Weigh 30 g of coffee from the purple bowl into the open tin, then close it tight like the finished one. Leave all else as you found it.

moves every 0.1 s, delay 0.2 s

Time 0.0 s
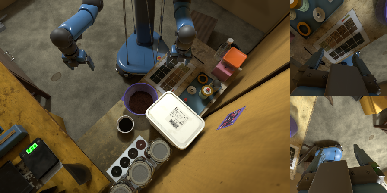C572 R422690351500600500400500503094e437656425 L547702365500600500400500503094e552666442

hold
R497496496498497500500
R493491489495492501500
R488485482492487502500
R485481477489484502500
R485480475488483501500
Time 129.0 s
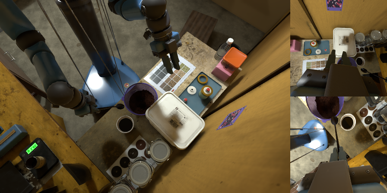C572 R452678295517598507538500408008e391636351 L530640320536577447417500445022e473641407

R533501516501486498500
R521500510501491499500
R509499504500496499500
hold
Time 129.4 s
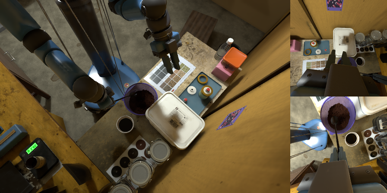C572 R467679302516598512558501418008e399633349 L530640320535577447417500445022e473641407

hold
hold
hold
R498500499495500508500
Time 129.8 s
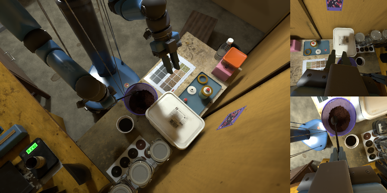C572 R467679303517598512558500419008e399633349 L530640320536577447417500445022e473641407

R497503498489500516500
R503514502486500520500
R510527507485500521500
R513538510487500518500
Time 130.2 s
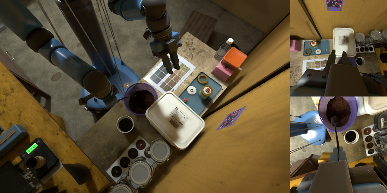C572 R467682302498600499558501419008e404631350 L530640320536577447417500445022e473641407

R514542510491500512500
R513540510498500501500
R512536509506500490500
R511531509513500482500
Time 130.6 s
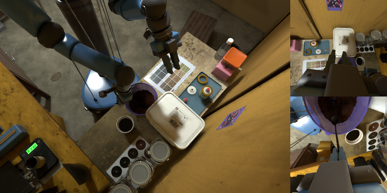C572 R473699307480597486558500419008e415627351 L531640321535577447417500445022e473641407

R511525508516500478500
R508517505516500476500
R504509501516500476500
R502498492515500477500
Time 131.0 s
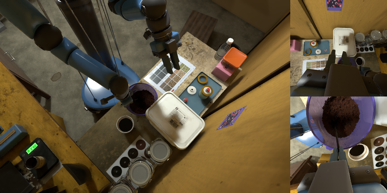C572 R477711310509599507559501419008e409629349 L530640320536577447417500445022e473641407

R501490485511499479500
R501490486500496482500
R502494490488493484500
R502496496481491485500
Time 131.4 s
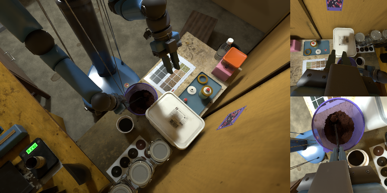C572 R478709305538590521560493421008e401631346 L530640320535577447417500445022e473641407

R501497499480491486500
R500498501480491486500
R500499500481492486500
R500499499481492486500
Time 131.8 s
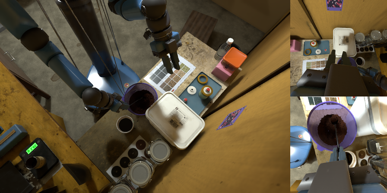C572 R479707304556583502565458437008e390637356 L530640321535577447417500445022e473641407

R501499499481491486500
R501499500483492487500
R500499501486494490500
R499499500492497494500
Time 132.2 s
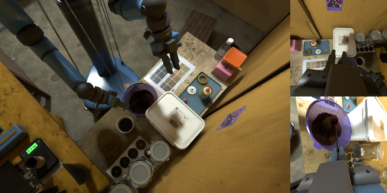C572 R479707304572568489560430461008e383639363 L530640320535577447417500445022e473641407

R500499500497499498500
hold
R500500500502500501500
R499501499509502503500
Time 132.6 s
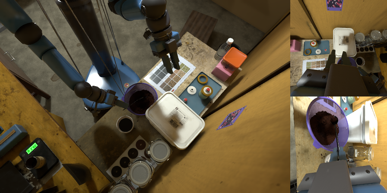C572 R479707304576564486557425468008e381640364 L530640320536577447417500445022e473641407

R499502497517504506500
R499503497524506508500
R498503498528507510500
R497503499529507510500
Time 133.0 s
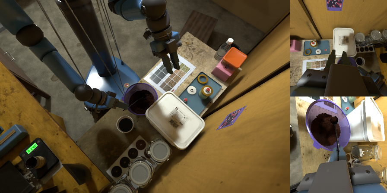C572 R478708303570571497560439448008e386638359 L530640320536577447417500445022e473641407

R496502501529507510500
R491500503528505508500
R487497505527503506500
R486495505523502504500
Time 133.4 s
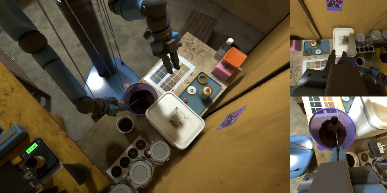C572 R476709304560576524560476423008e394634347 L530640320535577447417500445022e473641407

R487495505517501502500
R492497503510501501500
hold
hold
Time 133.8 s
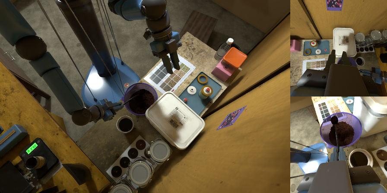C572 R471707305558570542558500419008e396631339 L530640320536577447417500445022e473641407

hold
hold
hold
hold
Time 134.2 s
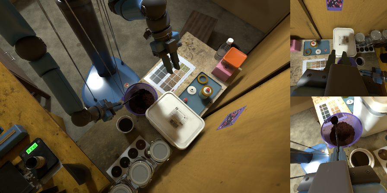C572 R471707305558570542558501419008e396630339 L530640320535577447417500445022e473641407

R495499498500502500500
R489498496500504500500
R483497492500506499500
R478495489500508499500
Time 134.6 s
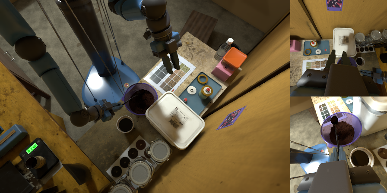C572 R469707304559570540556501417008e394632341 L530640320535577447417500445022e473641407

R472494487500511500500
R467494485500513500500
R461494483500515500500
R456493482500517500500
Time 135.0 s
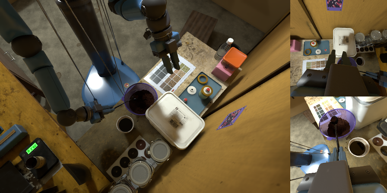C572 R457704298565569530542500409008e385636348 L530640320535577447417500445022e473641407

R454494483500518500500
R453495483500519500500
R453495484500520500500
R453496486500520500500
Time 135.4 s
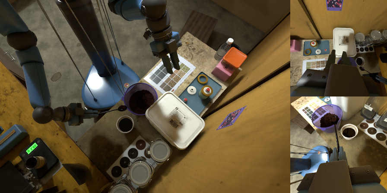C572 R437702291571569511516500401008e376639358 L530640320535577447417500445022e473641407

R454498487500520500500
R455499488500520500500
R455500489500519501500
R456500490500519501500
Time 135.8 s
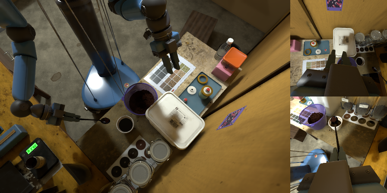C572 R416700285572569490485501401008e372640368 L530640320535577447417500445022e473641407

R457501491500520500500
R458503492499520500500
R459504493499520501500
R460505494500520501500
